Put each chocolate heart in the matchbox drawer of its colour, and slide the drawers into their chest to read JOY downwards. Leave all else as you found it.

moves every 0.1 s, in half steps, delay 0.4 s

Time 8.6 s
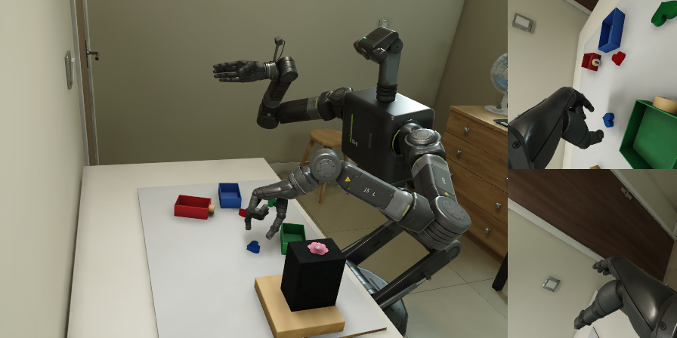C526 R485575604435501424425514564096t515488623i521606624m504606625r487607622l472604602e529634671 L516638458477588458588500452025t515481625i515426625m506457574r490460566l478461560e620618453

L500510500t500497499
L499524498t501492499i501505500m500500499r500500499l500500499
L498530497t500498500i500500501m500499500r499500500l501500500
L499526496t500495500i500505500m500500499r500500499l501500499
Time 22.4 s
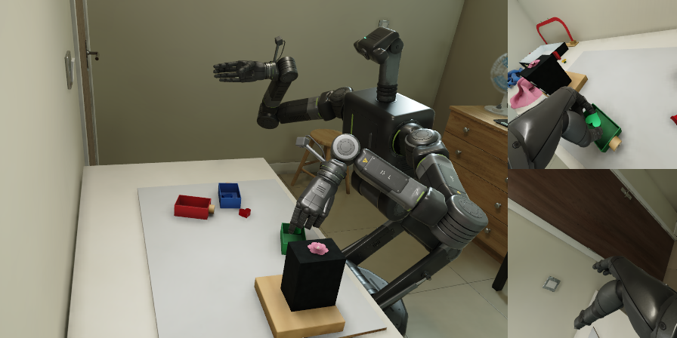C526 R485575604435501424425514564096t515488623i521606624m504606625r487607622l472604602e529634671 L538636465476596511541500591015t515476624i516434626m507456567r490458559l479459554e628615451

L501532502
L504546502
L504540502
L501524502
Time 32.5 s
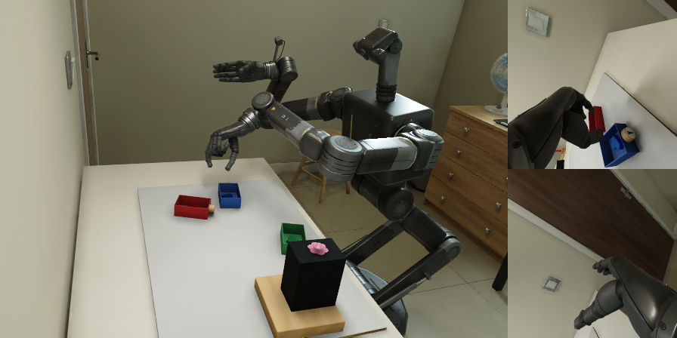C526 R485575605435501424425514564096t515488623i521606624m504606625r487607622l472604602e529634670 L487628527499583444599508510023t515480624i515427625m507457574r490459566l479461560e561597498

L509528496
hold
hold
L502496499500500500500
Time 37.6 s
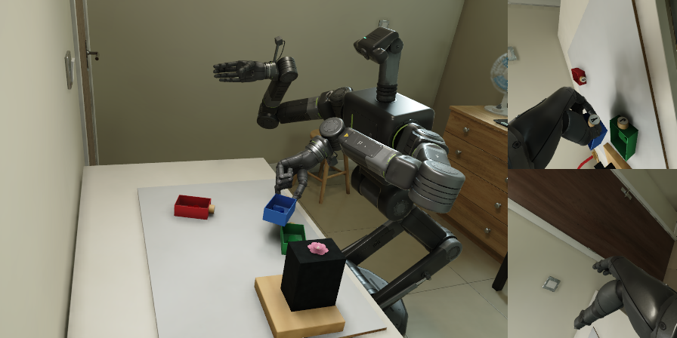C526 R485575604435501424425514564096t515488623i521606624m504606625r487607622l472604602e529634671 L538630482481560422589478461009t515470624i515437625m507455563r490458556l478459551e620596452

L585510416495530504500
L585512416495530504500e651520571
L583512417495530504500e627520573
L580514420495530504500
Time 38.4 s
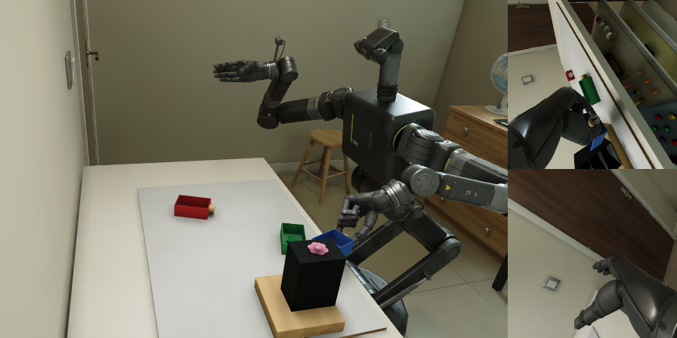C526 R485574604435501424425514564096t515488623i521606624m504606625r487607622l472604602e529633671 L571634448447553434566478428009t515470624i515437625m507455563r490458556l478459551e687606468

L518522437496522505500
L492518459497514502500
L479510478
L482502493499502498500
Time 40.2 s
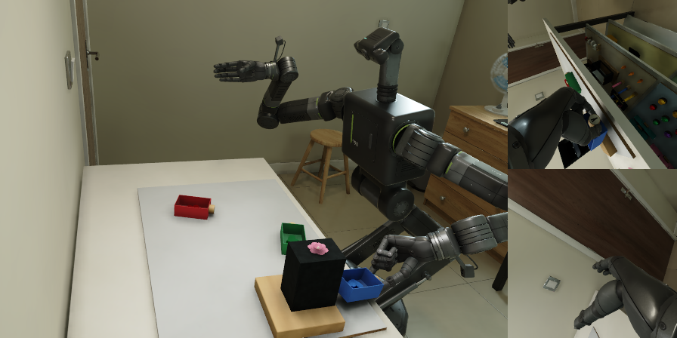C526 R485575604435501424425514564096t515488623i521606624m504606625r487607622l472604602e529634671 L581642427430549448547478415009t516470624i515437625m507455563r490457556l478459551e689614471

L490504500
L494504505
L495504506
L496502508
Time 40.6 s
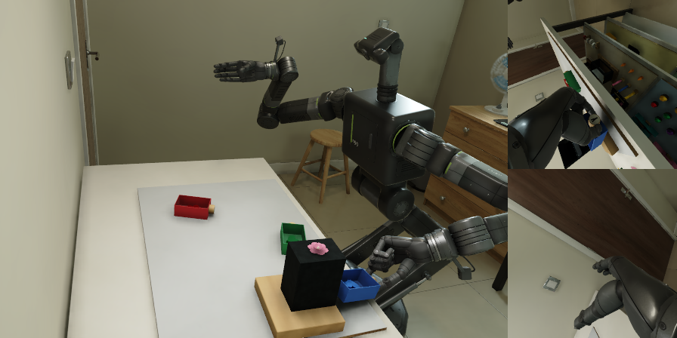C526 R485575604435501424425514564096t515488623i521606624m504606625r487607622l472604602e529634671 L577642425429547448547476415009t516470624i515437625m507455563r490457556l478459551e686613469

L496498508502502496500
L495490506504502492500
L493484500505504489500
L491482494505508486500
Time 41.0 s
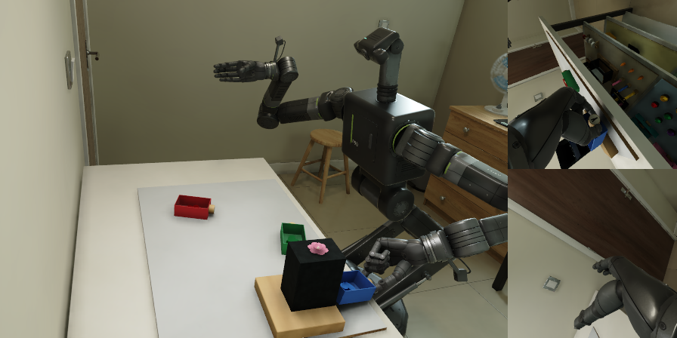C526 R485575604435501424425514564096t515488623i521606624m504606625r487607622l472604602e529634671 L576644426429547447547476415009t516470624i515437625m507455563r490457556l478459551e686613468

L489482485505512486500
L487480479505516486500
L485480476505516486500
L484482477505516486500
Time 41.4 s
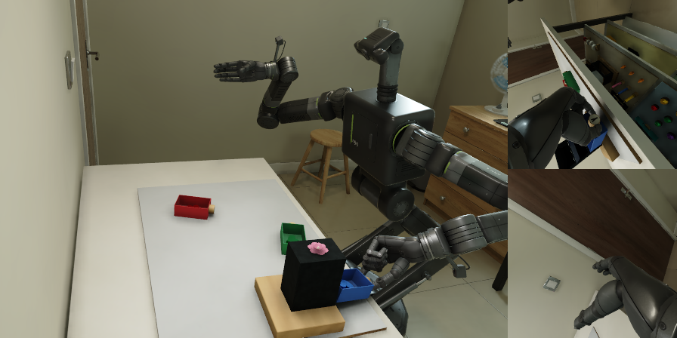C526 R485575604435501424425514564096t515488623i521606624m504606625r487607622l472604602e529634671 L575642426430552450544476413009t516470624i515437625m507455563r490457556l478459551e683611465

L488486487502512493500
hold
L501496502500500500500
hold
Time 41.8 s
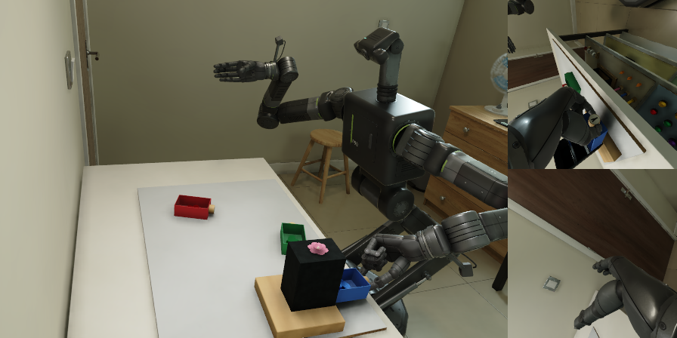C526 R485575604435501424425514564096t515488623i521606624m504606625r487607622l472604602e529634671 L572639422431561460531476408009t516470624i515437625m507455563r490457556l478459551e673607459

hold
L489496495499500498500t500487497
L477494492500502497500
L463494490500502497500
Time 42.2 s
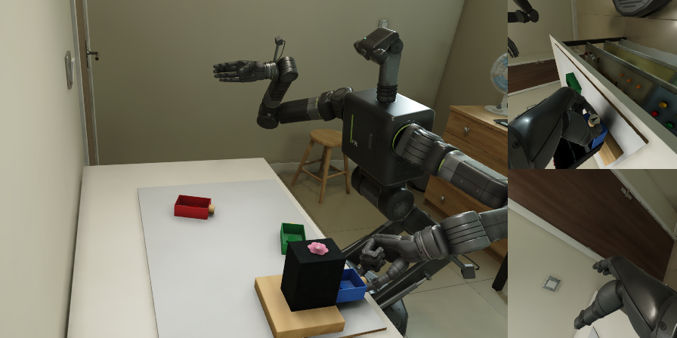C526 R485575604435501424425514564096t515488623i521606624m504606625r487607622l472604602e529634671 L571638421431562464527476407009t516470624i515437625m507455563r490457556l478459551e671607458

L455496489
L452496488
L453496490
L462496493
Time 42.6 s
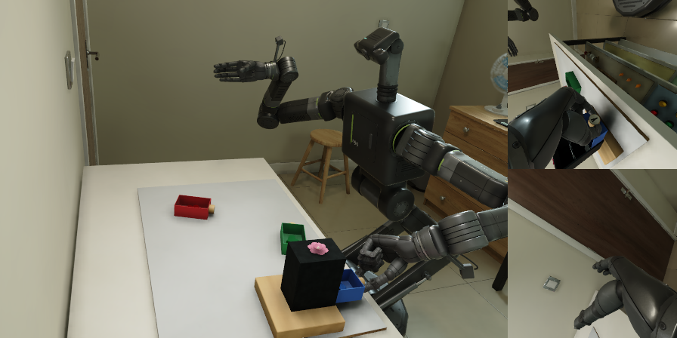C526 R485575604435501424425514564096t515488623i521606624m504606625r487607622l472604602e529634671 L568638420431563464526476407009t515470624i515437625m507455563r490457556l478459551e666605456

L472496496
L485496496
L489496498
hold
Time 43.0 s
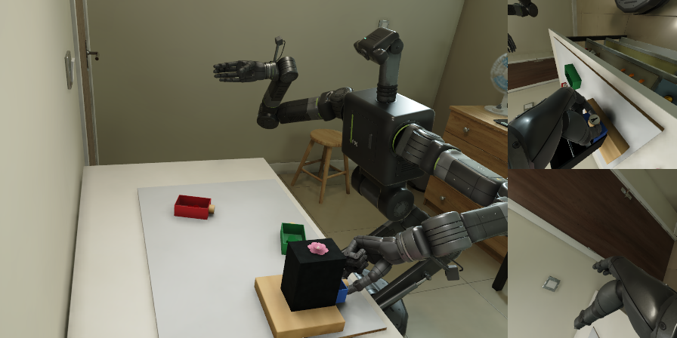C526 R485575604435501424425514564096t515488623i521606624m504606625r487607622l472604602e529634671 L559638417432564464526476407009t515470624i515437625m507455563r490457556l478459551e657603453

hold
hold
Lt501493498i501507498
L501496502500500503500t500499500i500501500
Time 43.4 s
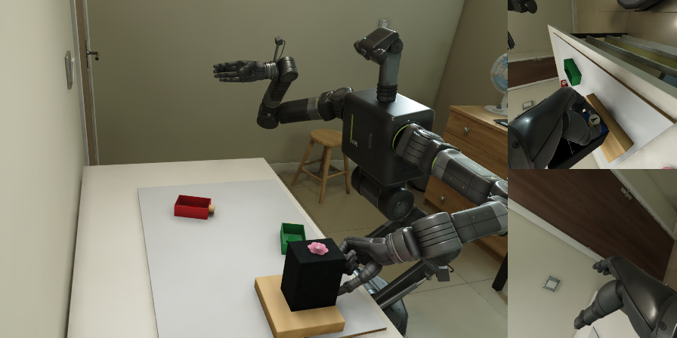C526 R485575604435501424425514564096t515488623i521606624m504606625r487607622l472604602e529634671 L555638416432564464526476407009t515470624i515437625m507455563r490457556l478459551e655602453

Lt500501500i500499500
Lt500502500i500499500
Lt500502500i500498500
Lt500503500i500498500
L501496504t500508500i500491500m500501504r500502503l500501501
L506496505500500497500t500508500i500490500m500500506r500503504l501502505
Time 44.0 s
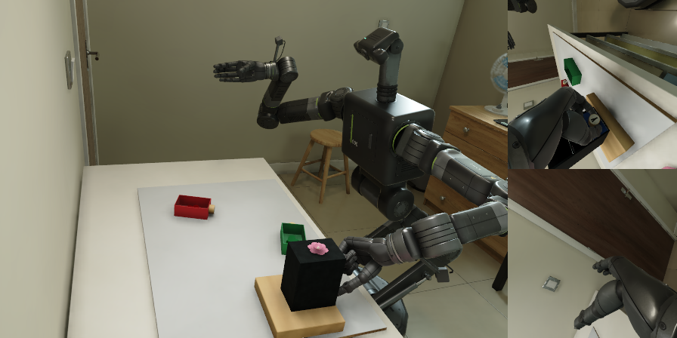C526 R485575604435501424425514564096t515488623i521606624m504606625r487607622l472604602e529634671 L555638416431563464526476407012t515472624i515434625m507455563r490457556l478459551e655602453

L524490512m500500506r500502506l500501504
L538484522502500496500i500498500m499500506r500500504
L534470547506502491500i500501500m499501505r500500502l500500502
L517460571510506483500r500500502
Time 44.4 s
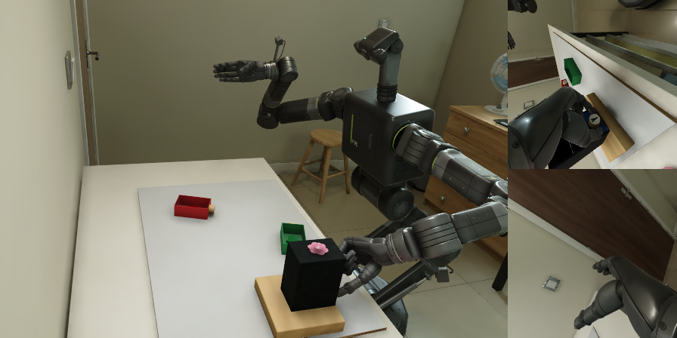C526 R485575604435501424425514564096t515488623i521606624m504606625r487607622l472604602e529634671 L555638416431563464526476407022t515479624i515426625m507456567r490459559l478460553e655602453

L492458590514508478500m500500502r500500502l501500502
L472464597515508477500r500500502
L455470597515508477500r500500502l500500502
L447476593514508482500r500500502e443478487
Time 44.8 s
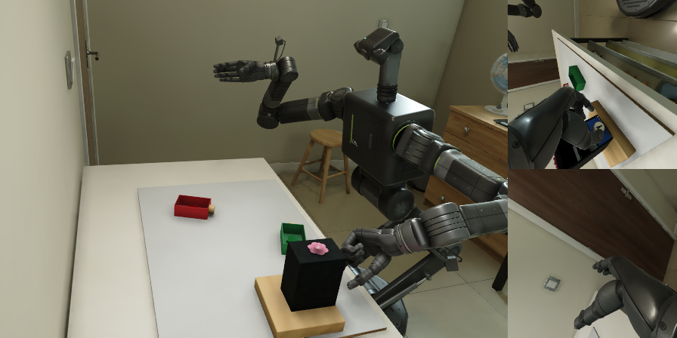C526 R486575604435501424425514564096t515488623i521606624m504606625r487607622l472604602e529634671 L561633425435569468523478405025t515481624i515425625m506457573r490460563l478460557e661603454

L438482592512510489500l500500501e440476489
L436486589510510493500e440474489
L432492587508510497500l501501501e436478494
L427492583507508500500e433480497
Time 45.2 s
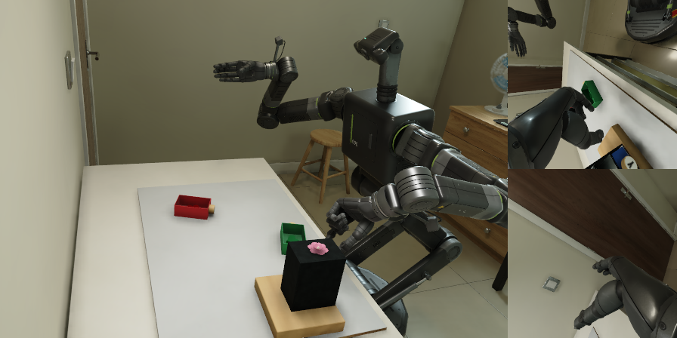C526 R485575604435501424425514564096t515488623i521606624m504606625r487607622l472604602e529634671 L554628444445581479515485402025t515481624i515425625m506456574r490460566l478460559e651600452

L424494580507508502500e431482501
L423496578505510504500
L423500574505510506500
L419504572506510508500
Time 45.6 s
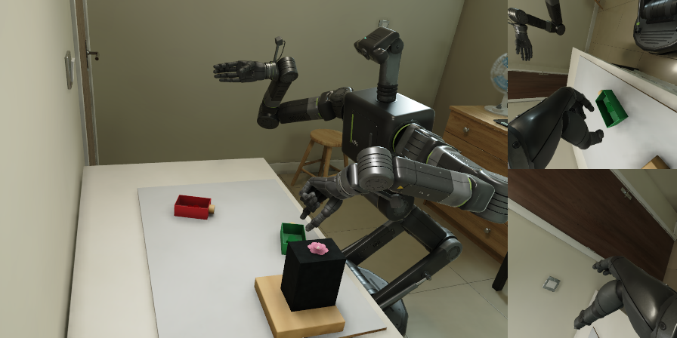C526 R485575604435501424425514564096t515488623i521606624m504606625r487607622l472604602e529634671 L540626461447584487508490401025t515481624i515425625m506456574r490460566l479461560e639595451

L414508565507508510500
L412510559507508512500e426500517
L410518550505508516500e425508520
L411524540504508519500e429518522
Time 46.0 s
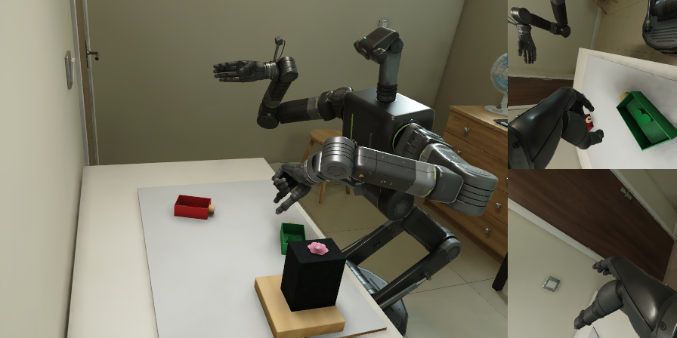C526 R485575604435501424425514564096t515488623i521606624m504606625r487607622l472604602e529634671 L523627477444582494502494400025t515481624i515425625m506456574r490460566l479461560e623593452

L416530531506508518500e430528523
L426534524505506516500
L446534517503504510500
L465530510500502507500
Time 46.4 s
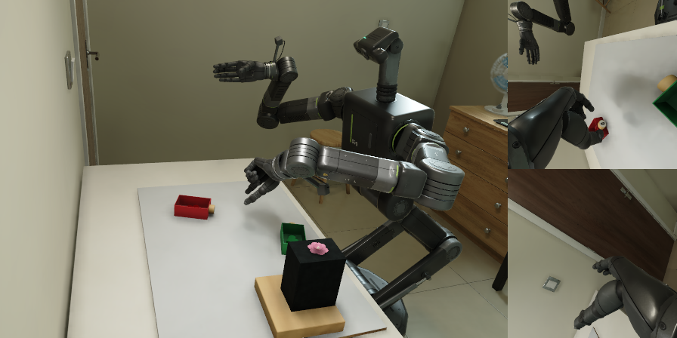C526 R485575604435501424425514564096t515488623i521606624m504606625r487607622l472604602e529634671 L504630488436577501496498400025t515481624i515425625m506456574r490460566l479461560e607595456

L484518505
hold
hold
hold
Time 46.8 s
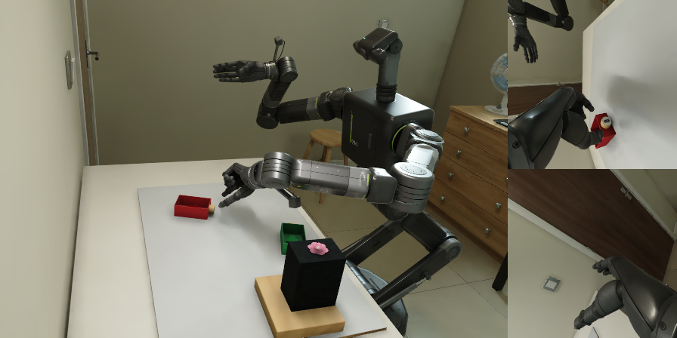C526 R485575604435501424425514564096t515488623i521606624m504606625r487607622l472604602e529634671 L491637492430572505493500400025t515481624i515425625m506456574r490460566l479461560e597600460

hold
hold
L504498499
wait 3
L494508502t500498500i500503500
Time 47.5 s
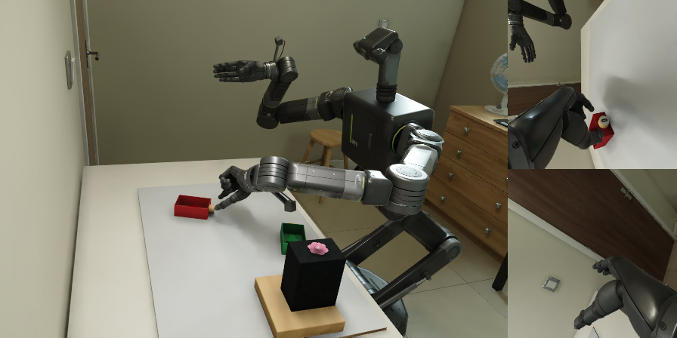C526 R485575604435501424425514564096t515488623i521606624m504606625r487607622l472604602e529634671 L491638492430571505493500400025t515481624i515425625m506456574r490460566l479461560e597601460

L487518502t500497500l500500499
L484524502t500492499i500508499m500500498r500500498l500499498
L486522501t499500500i500501500m500500501r500500499l500499500
L490516503t500496499i500506499m500500499l501500500
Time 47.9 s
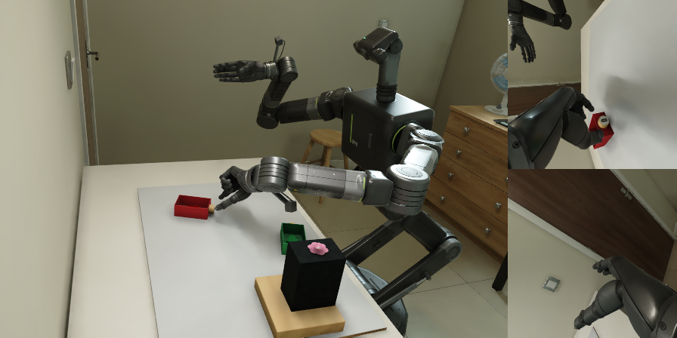C526 R485575604435501424425514564096t515488623i521606624m504606625r487607622l472604602e529634671 L490639491430571505493500400025t515481624i515425625m506456574r490460566l479461560e596601460

L491512501t500502501i500498501m500500501r500500501l500500501
L496504501i500498500
hold
hold
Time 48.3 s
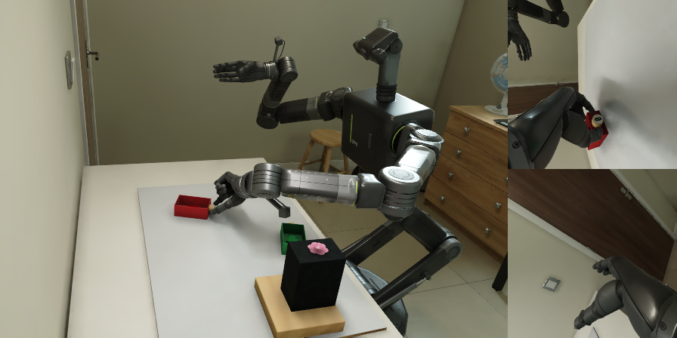C526 R485575604435501424425514564096t515488623i521606624m504606625r487607622l472604602e529634671 L487644492430571505493500400018t515477624i515430625m506457574r490460565l479461559e593604462

L503498500
hold
Lt500494500i499504500
hold
Lt500494500i500504500
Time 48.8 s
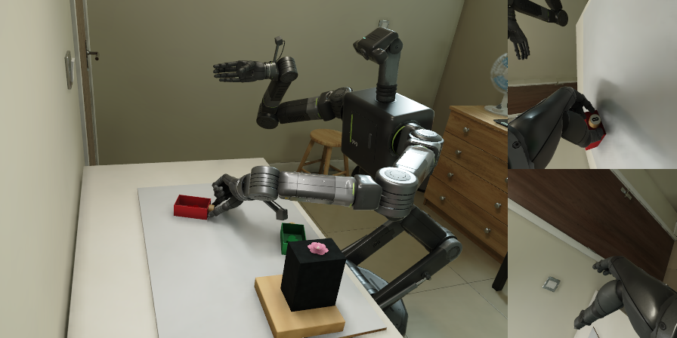C526 R485575604435501424425514564096t515488623i521606624m504606625r487607622l472604602e529634671 L486645492430571505493500400021t515478625i515428625m506457574r490460566l478461560e592605463

Lt500495500i500505500
Lt500495500
Lt500495500i500505500
Lt500497499
Lt501492497i502509497m500500498r500500498l501500498
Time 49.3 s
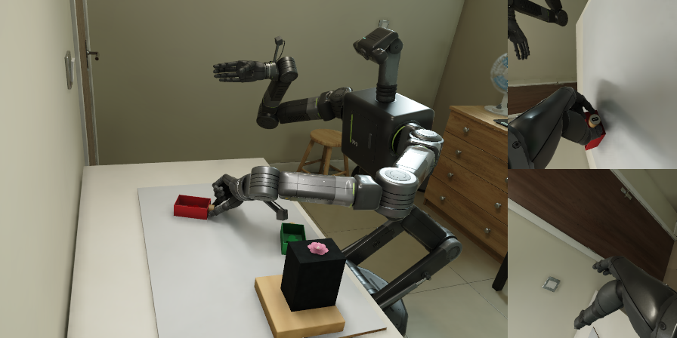C526 R485575604435501424425514564096t515488623i521606624m504606625r487607622l472604602e529634671 L486645492430571505493500400013t515472625i515432625m506457574r490460566l478461560e592605463

Lt501486495i502514495m500500497r500500497
Li502513496m500500497r500500497l501500497
L506484501t501485496m500500497r500500497
L510460500501498502500t501486496i502513497m500500497r500500497l501500498e508476494
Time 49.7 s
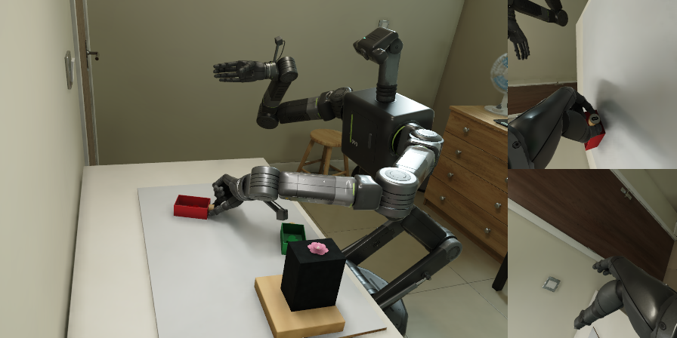C526 R485575604435501424425514564096t515488623i521606624m504606625r487607622l472604602e529634671 L486645492430571505493500400009t515470625i515434626m506457573r490460566l479461559e592605463

L528440497500496503500m500500497r500500497l500500498
L559434492500494503500
L587444486501492504500i502514496m500500497r500499497l500500498
L604456483502488506500e613480458
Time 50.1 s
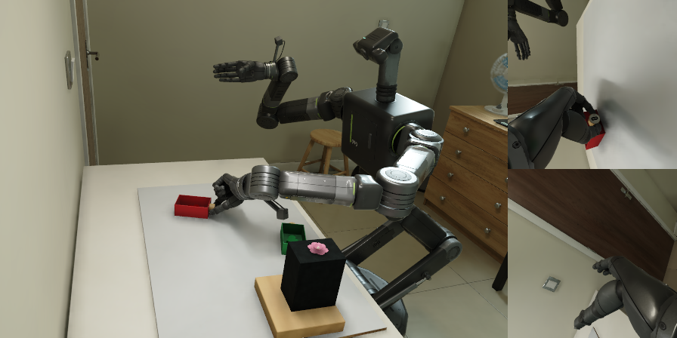C526 R485575604435501424425514564096t515488623i521606624m504606625r487607622l472604602e529634671 L487642492430571505493500400008t515468624i515435625m506456569r490460562l479461556e593603462

L611468479500488507500m500500497r500499497l500499498
L612474473500488507500
L608482466499488506500m500499498r500499498l500499498
L607486459499486506500
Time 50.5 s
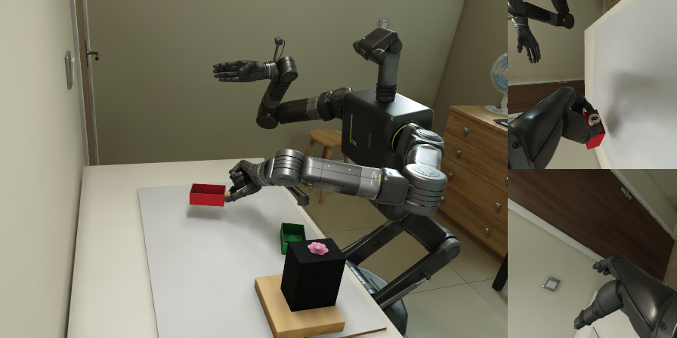C526 R485575604435501424425514564096t515488623i521606624m504606625r487607622l472604602e529634671 L502631489427568500500500400008t515469624i516435625m506456566r490459559l479460554e611598454

L605488453499486506500
L604488449500486507500t502487496m500499499r499498499l500499499
L603492447499486506500
L602494443499486506500
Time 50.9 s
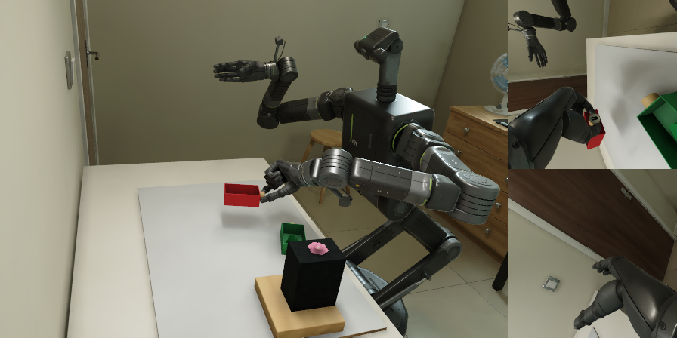C526 R485575604435501424425514564096t515488623i521606624m504606625r487607622l472604602e529634671 L524627482424565493509499400008t515469624i516435625m506456564r490458556l478459551e636599450

L599496443498488507500
L597496439498486507500e601528540
L596500438498486507500
L591502434499486506500
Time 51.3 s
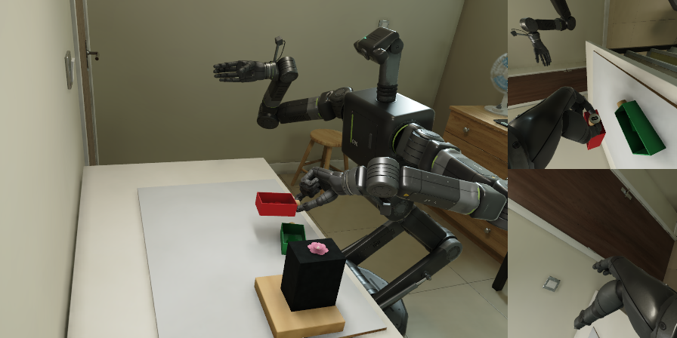C526 R485575604435501424425514564096t515488623i521606624m504606625r487607622l472604602e529634671 L545625471422561485519500402009t516469624i516435625m506455563r490457555l478458550e661603454

L589504428498486507500
L586508425498486507500
L578514421498486504500e544526537
L568518416498488504500
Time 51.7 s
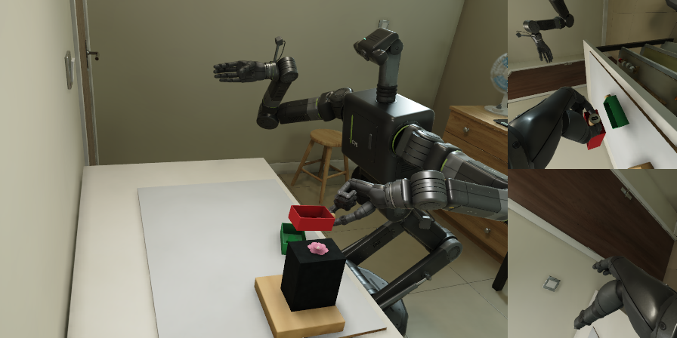C526 R485575604435501424425514564096t515488623i521606624m504606625r487607622l472604602e528634670 L564625457421557476529500404009t516469624i516435625m506455563r490457555l478458550e680608463

L548520416496488505500
L525522422498490504500
L501518440498492501500
L480512463498496501500
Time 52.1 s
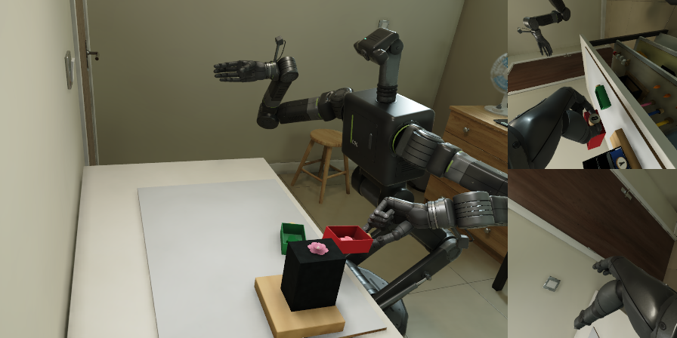C526 R486575604435501424425514564096t515488623i521606624m504606625r487607622l472604602e529634670 L581628441421553468538500407009t516469624i516435625m506455563r490457555l478458550e690613471

L475504483
L486500495
L496498501
hold
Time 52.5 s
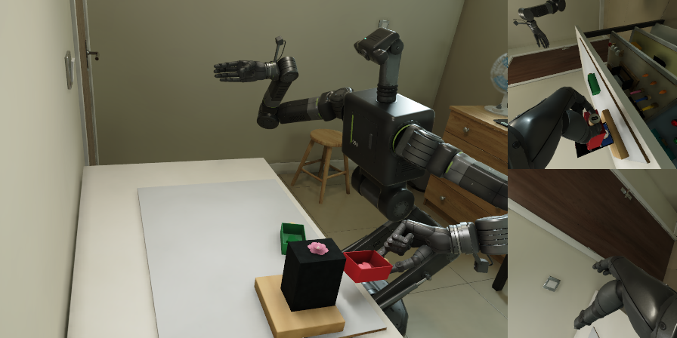C526 R485575604435501424425514564096t515488623i521606624m504606625r487607622l472604602e529634670 L583632427422551463542500409009t516469624i516435625m506455563r490457555l478458550e687614469

hold
hold
hold
L500496503
L498496504
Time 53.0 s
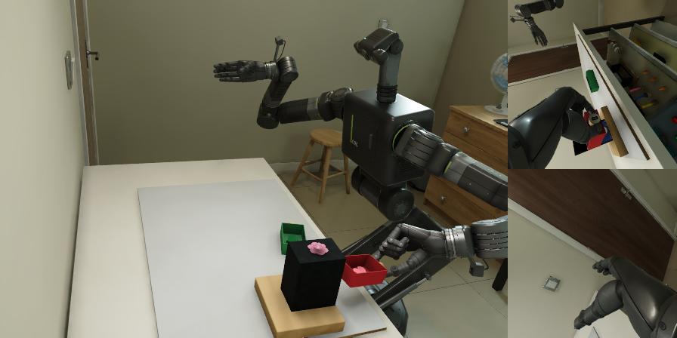C526 R485575604435501424425514564096t515488623i521606624m504606625r487607622l472604602e529634670 L581632426422550463543499410009t516469624i516435625m506455563r490457555l478458550e686613468

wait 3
L493496498498502501500
L485496493500504503500
L481498491
L482500496
L488502501
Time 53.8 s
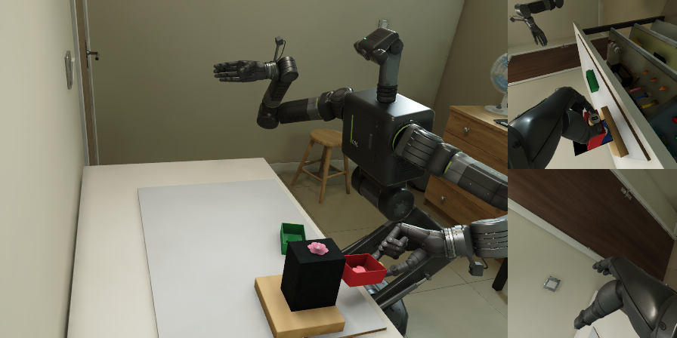C526 R485575604435501424425514564096t515488623i521606624m504606625r487607622l472604602e529634670 L580632427422550463543499410009t516469624i516435625m506455563r490457555l478458550e686613468

L494504505
L495506506
L496504508499500498500
L494496509501500494500
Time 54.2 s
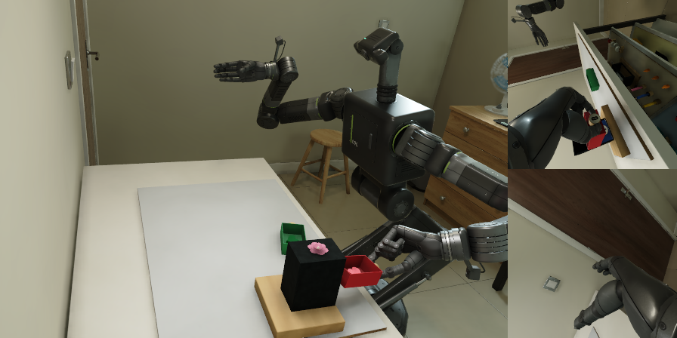C526 R485575604435501424425514564096t515488623i521606624m504606625r487607622l472604602e529634670 L577633425421550464541500409009t516469624i516435625m506455563r490457555l478458550e683612466

L495488506502502493500
L493484500505504489500
L492482493506508488500
L488480487505512486500
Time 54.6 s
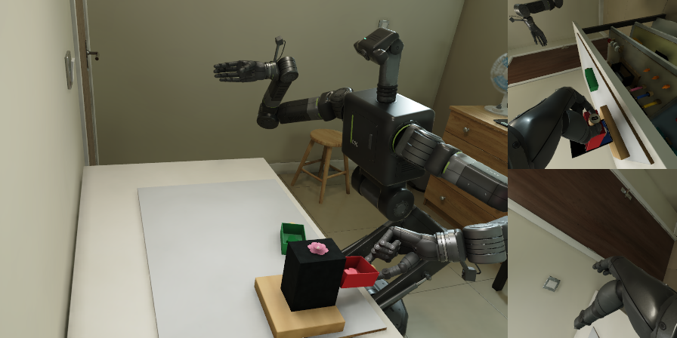C526 R485575604435501424425514564096t515488623i521606624m504606625r487607622l472604602e529634670 L576634426421550464541499409009t516469624i516435625m506455563r490457555l478458550e683612466

L486480481505516486500
L484480477505518486500
L484482477505516489500
L489488485502510493500
